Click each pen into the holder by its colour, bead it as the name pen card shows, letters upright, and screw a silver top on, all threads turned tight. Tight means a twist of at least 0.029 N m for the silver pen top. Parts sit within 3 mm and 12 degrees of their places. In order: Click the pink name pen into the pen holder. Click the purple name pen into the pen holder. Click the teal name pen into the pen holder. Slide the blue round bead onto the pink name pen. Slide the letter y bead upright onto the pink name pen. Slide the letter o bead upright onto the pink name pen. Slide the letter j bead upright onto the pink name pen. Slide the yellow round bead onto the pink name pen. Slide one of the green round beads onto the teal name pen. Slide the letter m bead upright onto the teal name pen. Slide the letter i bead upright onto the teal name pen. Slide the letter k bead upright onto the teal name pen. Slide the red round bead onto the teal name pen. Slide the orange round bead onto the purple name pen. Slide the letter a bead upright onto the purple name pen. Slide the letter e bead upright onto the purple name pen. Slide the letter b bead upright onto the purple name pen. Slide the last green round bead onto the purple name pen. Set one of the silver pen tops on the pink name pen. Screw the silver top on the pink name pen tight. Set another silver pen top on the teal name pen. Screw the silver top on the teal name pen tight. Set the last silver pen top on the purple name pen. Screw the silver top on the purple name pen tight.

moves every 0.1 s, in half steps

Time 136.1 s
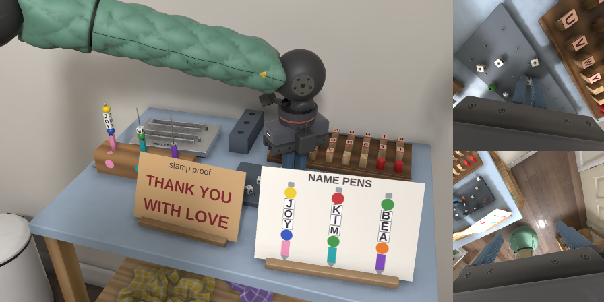C532 R587560355500600500584500446110e622533237 L527635427500600500594500533012e406543417

hold
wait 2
L496486499
L494470500
L480450503500506500500e489488498
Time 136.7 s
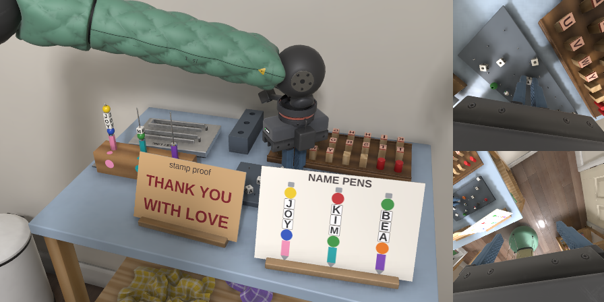C532 R587560355500600500584500446110e622533237 L527632427500600500594500533011e404542416

L453434510500514500500e463478496
L430426517500518500500
L416432520500520500500
L410436522500522500500
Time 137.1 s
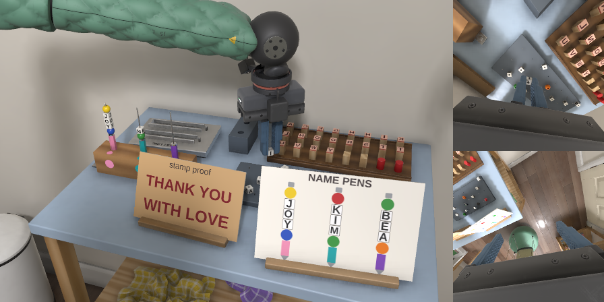C532 R587560355500600500584500446110e622533237 L516619430500600500597500523011e389536415

L412440519500524500500e426496493
L412440519498524501500e427494491
L410438520499524503500e427498489
L410438520501524502500e428502488
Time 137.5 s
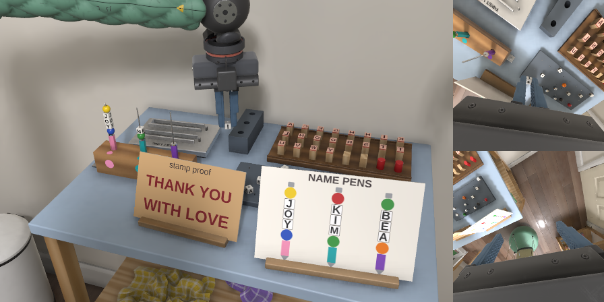C532 R587560355500600500584500446110e622533237 L494604435500600500600500503011e369534412

L412440519500524500500e432502485
L408446521500524500500
L404460522500526500500
L400474523500526500500e429524484
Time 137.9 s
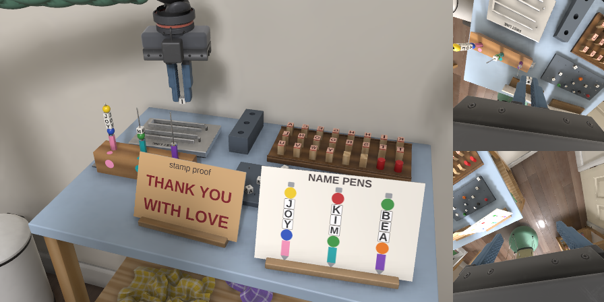C532 R586560355500600500584500446110e622533237 L473593439501600500599499483011e350536407

L398490524501526502500e430526481
L413500519501524502500e442526484
L439504512500516500500
L466502505501508502500
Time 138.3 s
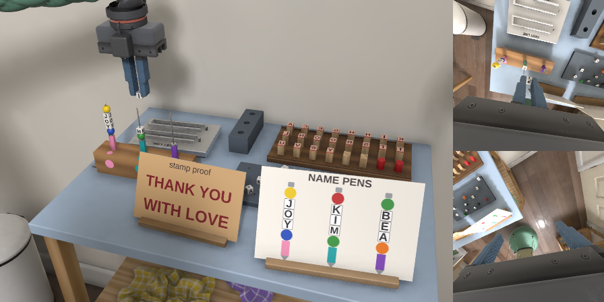C532 R586560355500600500584500446110e622533237 L455593444501600500594499467011e334541402

L487500500501504502500
L499498498
hold
hold
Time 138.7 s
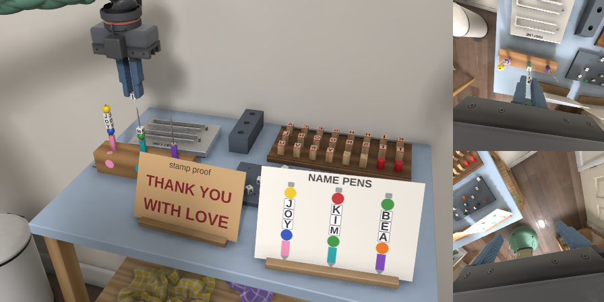C532 R586560355500600500584500446110e622533237 L453594444500600500594500465011e333542402

hold
hold
L503496495
hold
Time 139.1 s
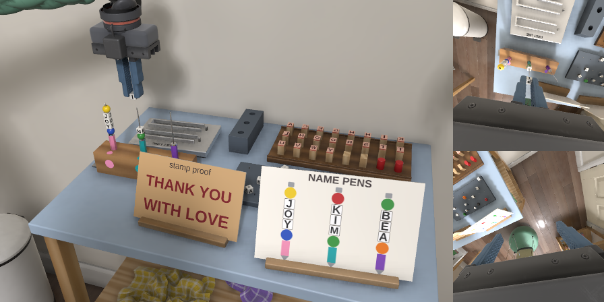C532 R586560355500600500584500446110e622533237 L453594444500600500594500465011e333542402

hold
L501496497
hold
L501498497
L501510497
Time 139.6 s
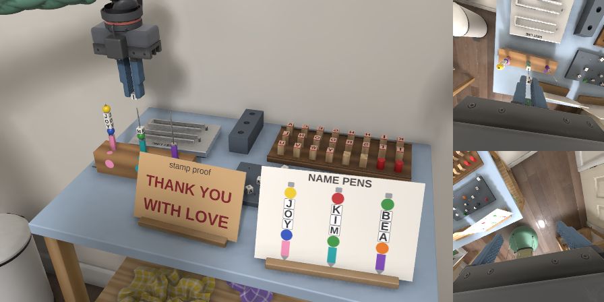C532 R586560355500600500584500446110e622533237 L453594444500600500594500465011e333542402

L499524498
L499524498
L499518498
L499526498
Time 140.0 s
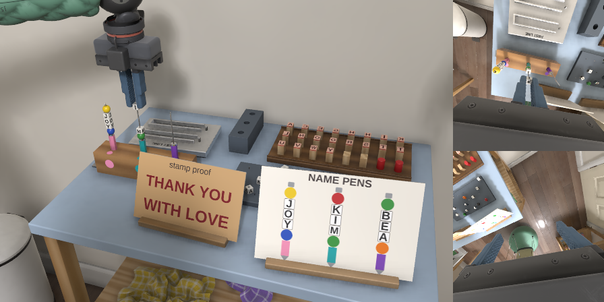C532 R586560355500600500584500446110e622533237 L453600444500600500594500465011e333544402

L501536497e511508509
L501536497
L499530498
L499522498
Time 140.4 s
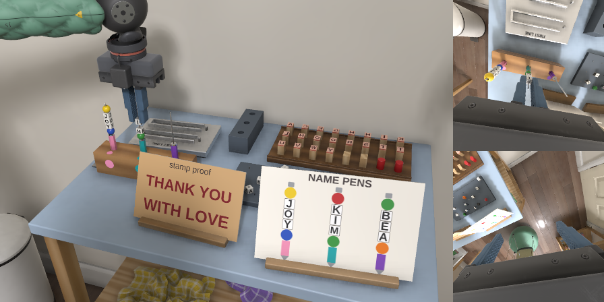C532 R586560355500600500584500446110e622533237 L453607444500600500594500465011e333546403

L501512496
L501504496
hold
hold
hold
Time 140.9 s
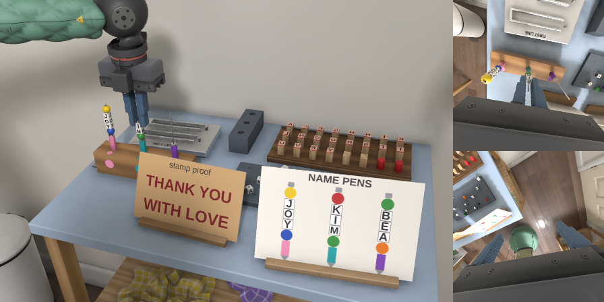C532 R586560355500600500584500446110e622533237 L453609444500600500594500465011e333547403

L499498498500500500510
L499498498500500500508
hold
hold
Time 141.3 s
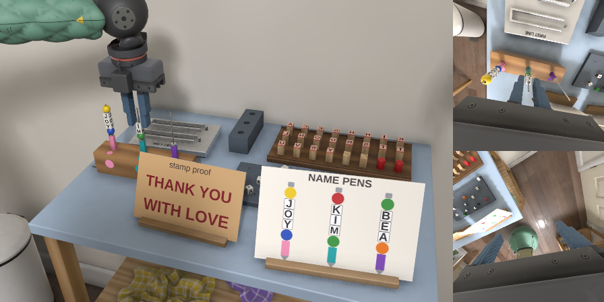C532 R586560355500600500584500446110e622533237 L453610444500600500594500465019e333547403

L501484497
L501466497
L507442496e518478502
L516416492e528466503
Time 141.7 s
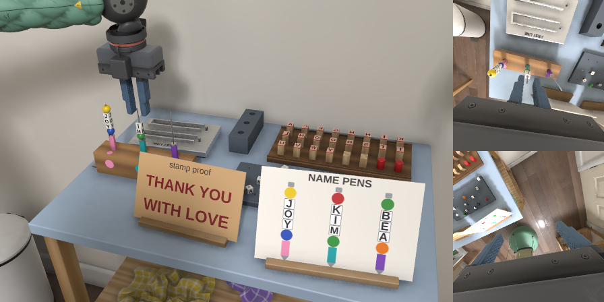C532 R586560356500600500584500446110e622533237 L454601444500600500594500465019e334545403

L542420486e551464512
L576452476500502500500e577464522
L602480470e599466530
L607498468500502500500e605474530
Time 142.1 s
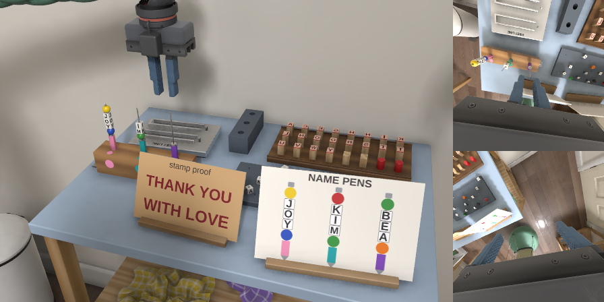C532 R586560355500600500584500446110e622533237 L472592439500600500593500464019e347537406

L605512469e604482528
L597522469500502500500e604492526
L595532470e601500525
L595538470501502497500e603506522
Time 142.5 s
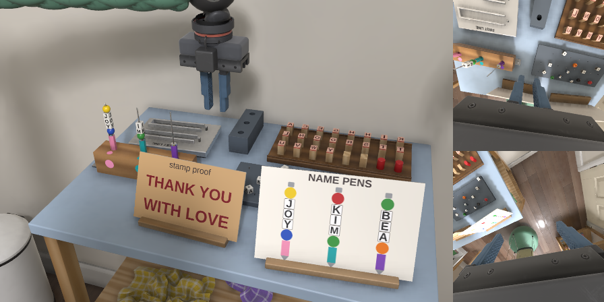C532 R586560355500600500584500446110e622533237 L494598433499600500593500463019e367533411

L596538472501502497500e604510520
L596540472500504500500e607514517
L596540472e610516513
L596540472e609520510
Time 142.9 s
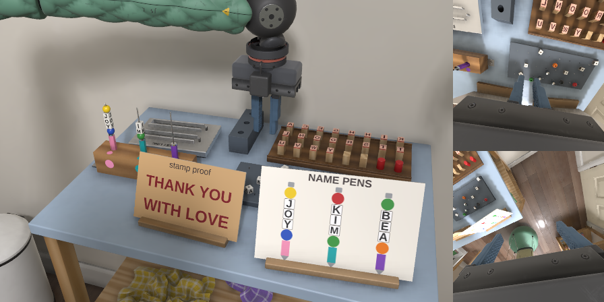C532 R587560355500600500584500446110e622533237 L516608427499600500592501461019e388534414

L596540472501502497500e608522506
L592540473e606526502
L592538471499502498500e607528498
L594538472
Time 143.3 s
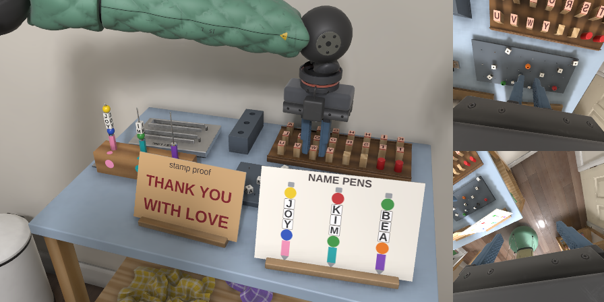C532 R587560355500600500584500446110e622533237 L535616422500600500592500460019e410537415

L594542472500502500500
L588544474502504499500
L571542478
L542536486e560530490
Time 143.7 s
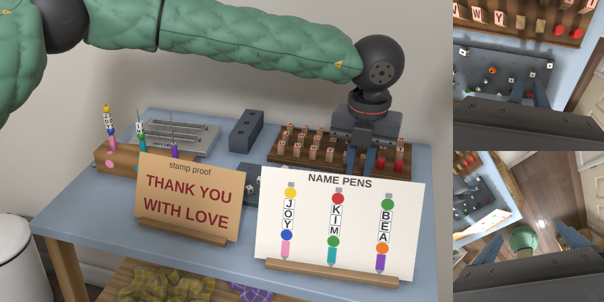C532 R587560355500600500584500446110e622533237 L556627417499600500591501458019e430544412

L517524494
L504508499
hold
hold
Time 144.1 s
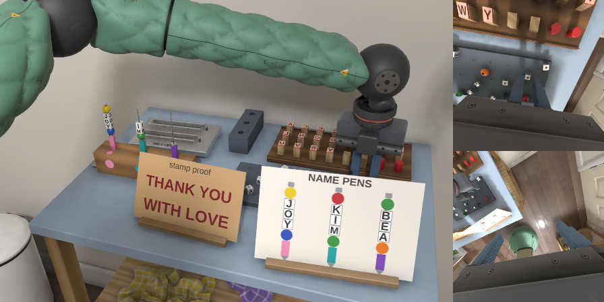C532 R586560355500600500584500446110e622532237 L558630416500600500591500458019e434545412

L497498499
hold
hold
L494498502
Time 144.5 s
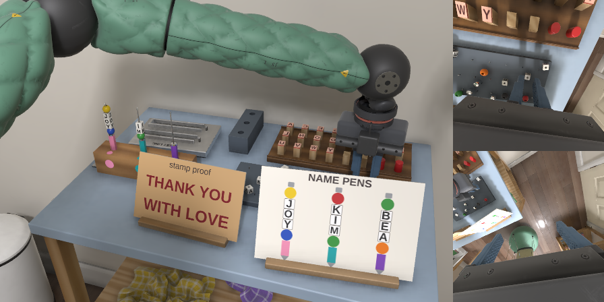C532 R587560355500600500584500446110e622533237 L558630416500600500591500458019e434545412

hold
hold
hold
L497506499
L496516499
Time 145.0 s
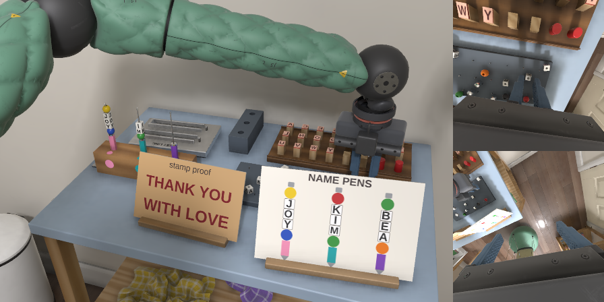C532 R587560355500600500584500446110e622533237 L557630417500600500591500458019e433546412

L496522499
L497518499
L497510499
hold
